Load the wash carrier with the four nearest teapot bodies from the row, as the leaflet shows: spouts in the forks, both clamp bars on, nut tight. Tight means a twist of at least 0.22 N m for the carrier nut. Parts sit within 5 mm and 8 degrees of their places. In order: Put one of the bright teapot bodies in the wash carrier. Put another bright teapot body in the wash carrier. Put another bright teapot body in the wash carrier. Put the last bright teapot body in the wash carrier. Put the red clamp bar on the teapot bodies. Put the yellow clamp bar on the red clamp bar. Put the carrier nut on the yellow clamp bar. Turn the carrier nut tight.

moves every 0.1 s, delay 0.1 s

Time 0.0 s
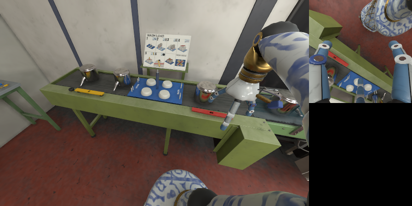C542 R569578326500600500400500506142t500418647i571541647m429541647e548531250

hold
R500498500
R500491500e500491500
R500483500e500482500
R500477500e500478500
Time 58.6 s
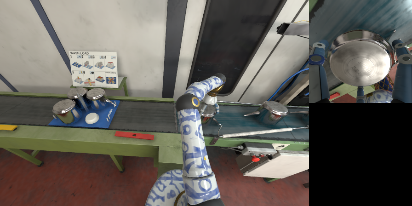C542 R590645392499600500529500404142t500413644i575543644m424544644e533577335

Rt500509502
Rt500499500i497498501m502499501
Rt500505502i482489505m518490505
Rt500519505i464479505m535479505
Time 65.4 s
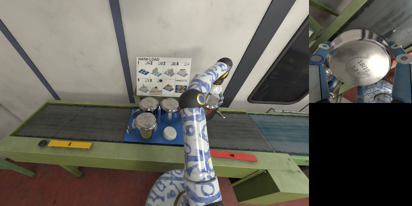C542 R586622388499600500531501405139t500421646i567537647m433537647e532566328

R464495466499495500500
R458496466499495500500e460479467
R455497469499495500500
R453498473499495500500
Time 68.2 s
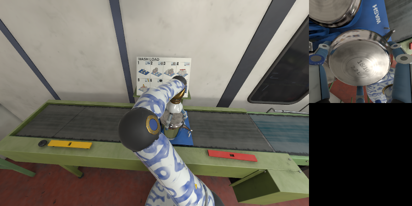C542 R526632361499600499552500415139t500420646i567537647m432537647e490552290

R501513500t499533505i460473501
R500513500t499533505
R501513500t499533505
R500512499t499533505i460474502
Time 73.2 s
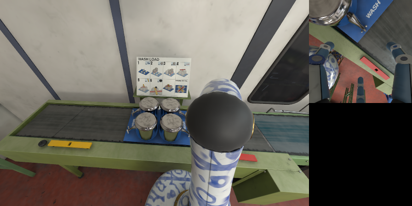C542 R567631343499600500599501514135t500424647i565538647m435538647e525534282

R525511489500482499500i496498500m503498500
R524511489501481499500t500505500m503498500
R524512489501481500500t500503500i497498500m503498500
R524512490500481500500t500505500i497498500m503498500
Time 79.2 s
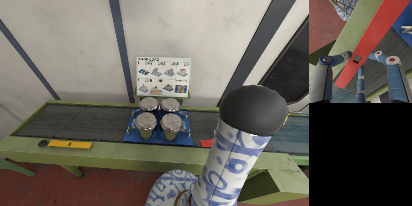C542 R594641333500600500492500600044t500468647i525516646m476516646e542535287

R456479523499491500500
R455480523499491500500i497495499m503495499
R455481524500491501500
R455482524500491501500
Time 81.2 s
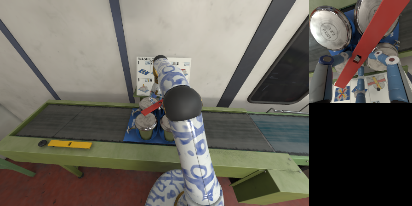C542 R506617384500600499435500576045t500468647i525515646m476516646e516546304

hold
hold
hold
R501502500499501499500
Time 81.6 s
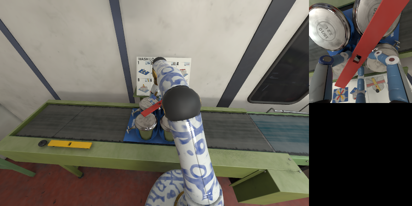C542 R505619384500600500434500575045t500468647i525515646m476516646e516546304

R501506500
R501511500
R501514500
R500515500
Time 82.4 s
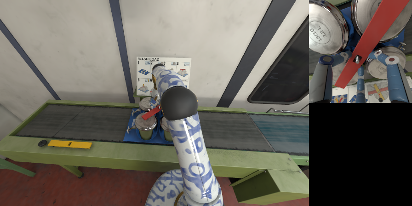C542 R506628384500600499435501576045t500468647i525515646m476516646e514548306

R500507500
R500503500
hold
hold
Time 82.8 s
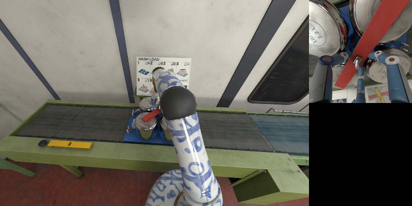C542 R506632384500600499435501576045t500468647i525515646m476516646e514549307

R500500500t500506498i498496499m501496499
Rt500502500i499499500m500499500
Rt500499500i501500500m499500500
Rt500499500i501501500m499501500
Rt500498500i502501500m498501500
Rt500498500i503501500m497501500
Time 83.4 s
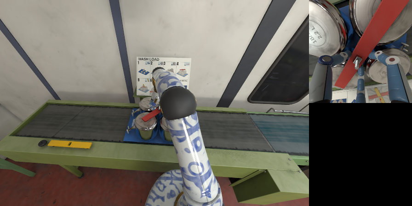C542 R505632385500600499435501576048t500466647i526517646m475517646e514549307

Rt500495500i506502500m494503500
Rt500491499i510505500m489505500
Rt500490499i511506500m488505500
hold
Ri505502500m495502500
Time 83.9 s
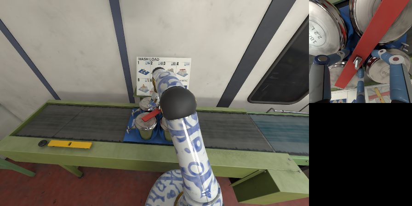C542 R506632385500600499435501576067t500457647i535521646m465521646e514549307

hold
R500499499
R500495499
R500489500
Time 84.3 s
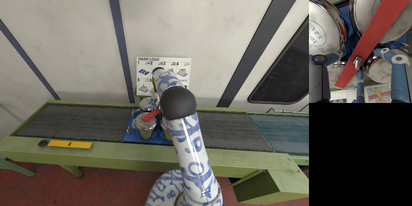C542 R505631384500600499435501576076t500454646i539523646m460523646e514549307

R498481499
R496476496
R491478493
R485484491
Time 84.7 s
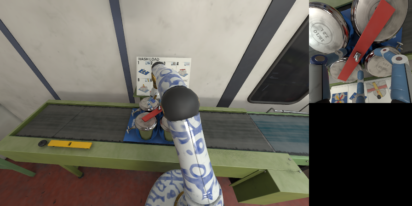C542 R504623383501600499435501576076t500454646i540523646m460523646e515547305

R478493490500500501500e491497491
R475500491
R479503494
R487503498
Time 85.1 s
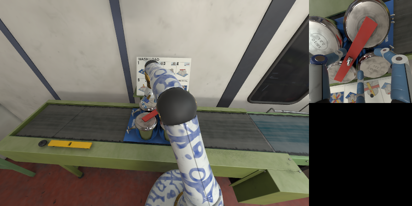C542 R495621380500600500435500576076t500454646i540523646m460523646e512546301

R494502500
hold
hold
hold
B500502500
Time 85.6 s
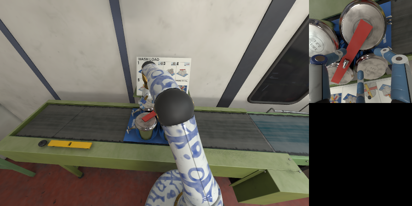C542 R493622379500600499435500576076t500454646i540523646m460523646e511546301

B500506500
R499500499 B500512500
B500517500
R499500500 B501523500
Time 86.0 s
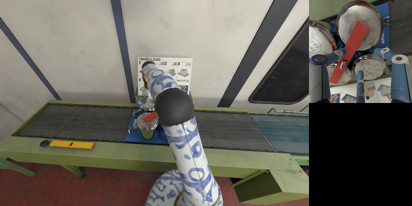C542 R492622379500600499435500576076t500454646i540523646m460523646e511546301

B501529500
B501534500
B500539500
B500543500
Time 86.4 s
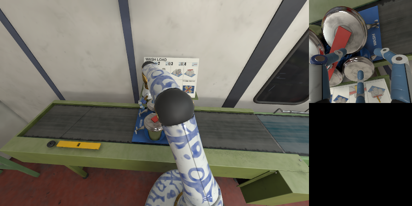C542 R492622379500600499435500576076t500454646i540523646m460523646e513546301

B501546500
B501548500
B501550500
B501551500
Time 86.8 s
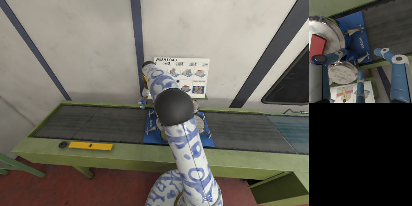C542 R492622379500600499435500576076t500454646i540523646m460523646e513546301

B501551500
B500550501
B500549501
B501547500
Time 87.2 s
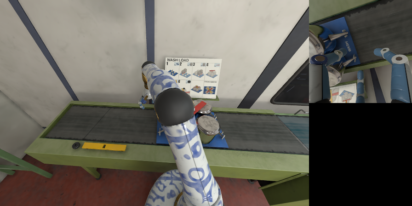C542 R492622379500600499435500576076t500454646i540523646m460523646e513546301

B501545500
B501540500
B501536500
B500532500
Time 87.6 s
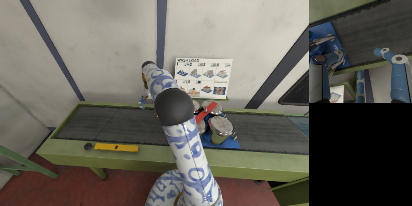C542 R492622379500600499435500576076t500454646i540523646m460523646e513546301

B500527500
B500520500
B501514500
B500509500
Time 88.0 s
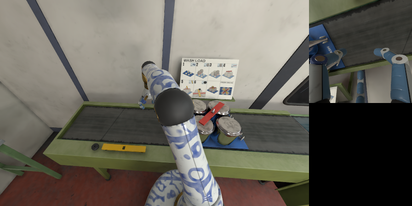C542 R492622379500600499435500576076t500454646i540523646m460523646e512546301

hold
hold
hold
hold
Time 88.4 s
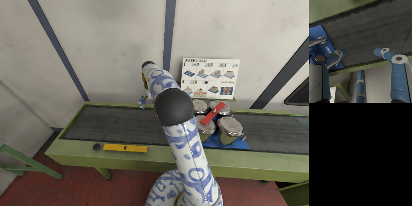C542 R492622379500600499435500576076t500454646i540523646m460523646e510546301

hold
hold
hold
hold
R498501497500501500500
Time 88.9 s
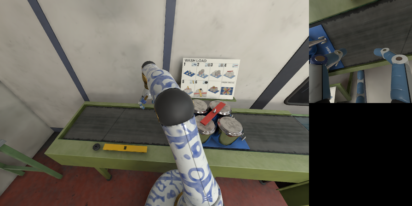C542 R492622379500600499435500576076t500454646i540523646m460523646e511546301

R495504494500503500500
R491507488500505500500
R486511483500508500500
R481515476500511500500
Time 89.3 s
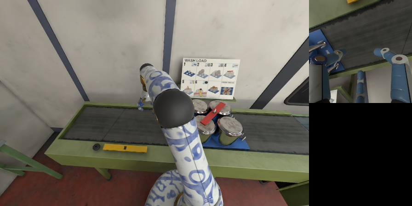C542 R489624376500600499439500579076t500454646i540523646m460523646e510545299

R476519471500514500500
R473521468500515500500
R472522466500516500500t500499500i502501500m498501500
R471522465500517501500
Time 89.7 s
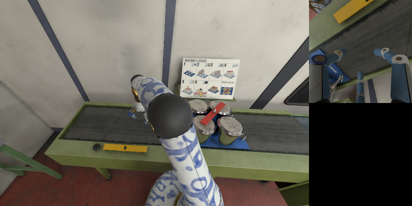C542 R479633363500600500457500590076t500454646i540523646m460523646e507543292

R470523464500517501500t500498500i502502500m498501500
R471523465500516500500t500498500i502501500
R471523465499516500500t500497500i502501500m498501500
R472522466499516500500t500498500
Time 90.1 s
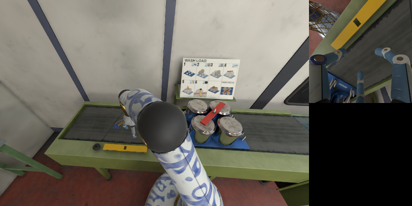C542 R466643348500600500481500598080t500452646i542524646m458524646e502542285

R474520469500515501500t500498500i502501500m498501500e484504485
R479516474500512501500i501501500
R484512480500509500500
R490509487500506500500
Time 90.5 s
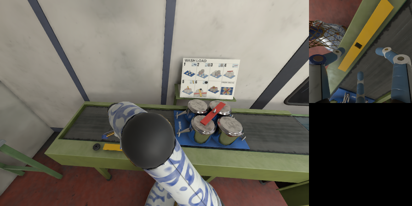C542 R456651335500600500502500600084t500450646i543525646m457525646e496544280

R494505492500504501500
R497502496
hold
hold
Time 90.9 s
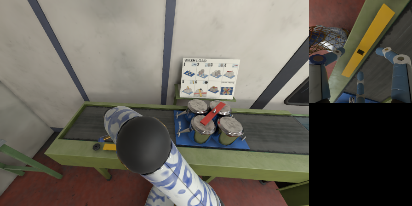C542 R453653332500600500507500600084t500449646i543525646m457525646e494545278

hold
R500502502t500501500i499499500m501499500
R500506505t500503500i498499500m503498500
R500512506i497498500
R501517505t500505500i493496500m507496500
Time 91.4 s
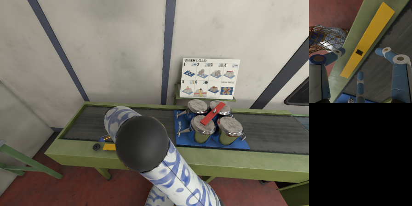C542 R453655334499600500507501600081t500451646i542524646m458524646e493546279

R501519503500500500500t500501500i499499500m501499500
R501518501t500501500
R500514500500500500500i502501500m498501500
R500510500
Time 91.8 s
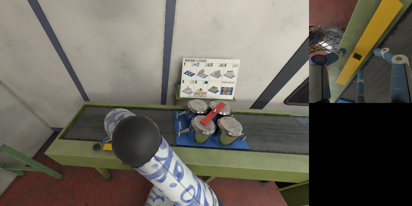C542 R454663335500600499507501600076t500454646i540523646m460522646e490549282

hold
R500501500
hold
Rt500506500i495497500m505497500
Rt500511500i490495500m510495500
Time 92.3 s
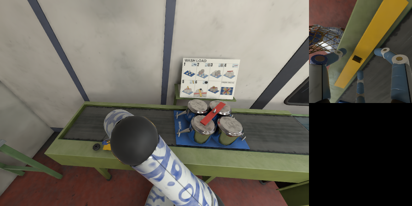C542 R454665335500600499507501600077t500454647i540523646m460523646e489550283

Rt500512500i490494500m510494500
Rt500512500i490494500m510494500
Rt500512500i490494500m510494500
Rt500508500i490494500m510494500
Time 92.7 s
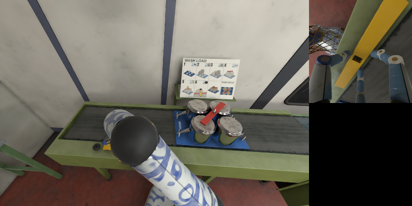C542 R454665335500600499507501600053t500466647i530518647m470517647e489550283

Rt500503499i498498499m502498499
Rt500504497i497496497m503496497
Ri498496497m502496497
Rt500505498i499496499
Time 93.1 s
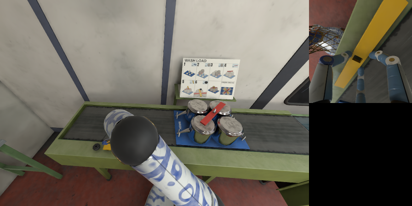C542 R454665335500600499507501600047t500468647i526517647m474516647e489550283

Rm501497499
hold
hold
R500494500
R502488501500501500500
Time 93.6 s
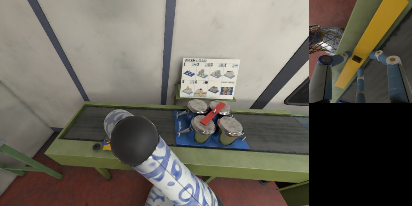C542 R454664335500600499507501600047t500467646i527516646m474516646e489550283

R506480502500503500500i499496499m500496500
R513473504500504500500
R523467507500505500500
R534466510500507500500
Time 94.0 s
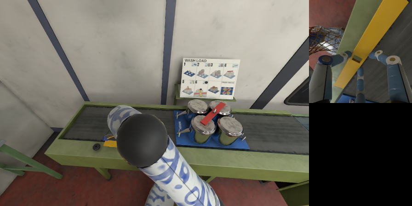C542 R458655336499600500511501599047t500467647i526516646m473515646e493546281

R540470512500507499500
R544473513499507499500
R546476513499507499500
R547478514500508500500
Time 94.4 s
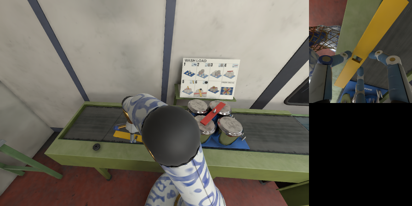C542 R475642341499600499521501598047t500467647i526516646m473515646e505539279

R547480514500508500500
R548481515500507499500
R549483514500507499500e515496499
R549484515500507499500
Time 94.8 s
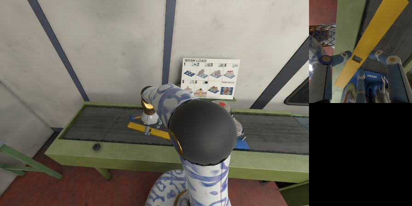C542 R495634347499600500532501595047t500467647i526516646m473515646e516535278

R549484514500507499500
R549485515500507499500
R550486515500508499500
R549486515500508499500i501496499
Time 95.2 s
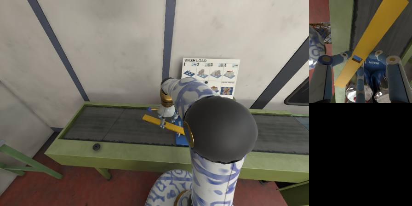C542 R516627354499600500542500591047t500467647i526516646m473515646e522534278

R549486515500507499500
R549487514500507499500
R550487514500507500500i496498499m503498499
R550488515500507500500
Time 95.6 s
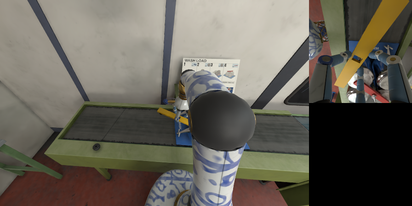C542 R538622360499600500552501586047t500467647i527515646m473515646e525534282

R549488515500507499500
R549489515500507499500e501510526
R550490515500507499500
R550491515500507499500
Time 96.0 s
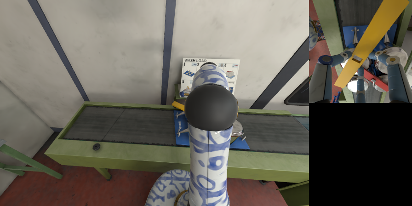C542 R559617366499600499561501580046t500467647i526516646m474516646e526538292

R550492515501507499500
R549493515501507500500
R549496514500507500500
R547500514500507499500
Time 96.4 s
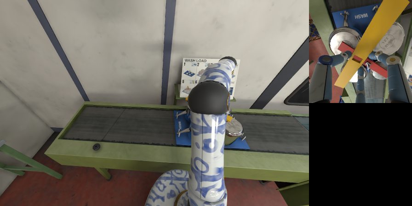C542 R581614373499600499569501573046t500468647i525516646m474516646e533544306

R539504512501506499500
R529508509501505499500
R517510505
R508510502501502500500
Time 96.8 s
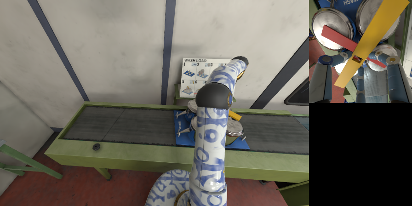C542 R596616377499600499575501567046t500468647i525516646m474516646e542552316

R502505501i499496500
hold
hold
hold
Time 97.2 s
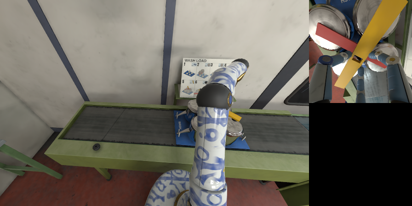C542 R597618378499600500575501566046t500467647i526516646m474516646e544553317

R499503499
R499507499500501499500
R500511500i497497499e495503504
R500514500
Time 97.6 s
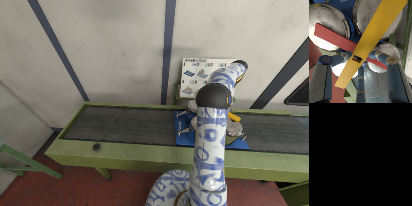C542 R597621378500600500576500565046t500467647i526516646m474516646e543553317

R500516500
R500514500
R500512499
R500508500
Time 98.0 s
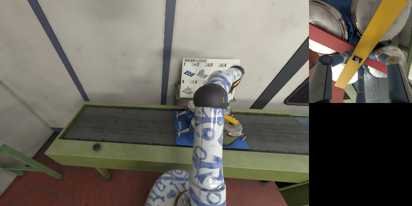C542 R597627378500600500576500565046t500468647i526516646m474516646e542554319

R500504500
hold
hold
R500501500t500502499i499498499m501498499
R500501500500500500500t500501500i500499500m501500500
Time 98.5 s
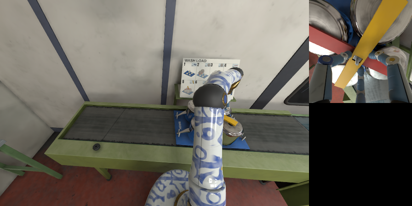C542 R597629378500600500576500565046t500468646i526516646m474516646e542555319

Rt500499500i501500500m499501500
Rt500498500i502501500m498501500
Rt500497500i502501500m497501500
Rt500496500i503501500m497501500
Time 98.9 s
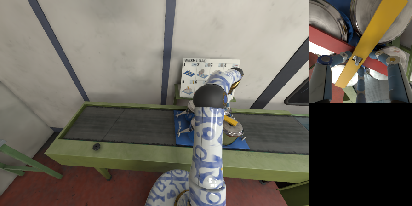C542 R597629378499600500576501565049t500467646i527517646m473518646e542555319

Rt500489501i508504500m492503500
Rt500483500i512506500m489505500
Rt500483500m490504500
Rt500487500
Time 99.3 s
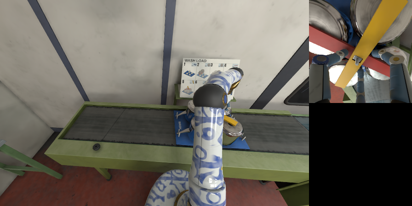C542 R597629378499600500576500565070t500454646i536521647m465521646e542555319

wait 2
Rt500500501
Rt500502500
Rt500504500
Rt500505500
Rt500505500
R500497500t500505500
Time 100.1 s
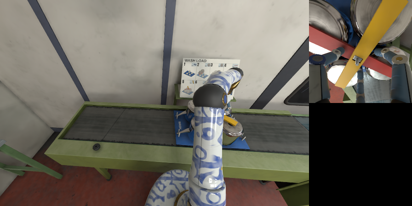C542 R597629378499600500576501565079t500449646i540523646m461523646e542555319

R500493500
R498485499t500503500
R494477498500499500500t500501500
R485475496500497500500
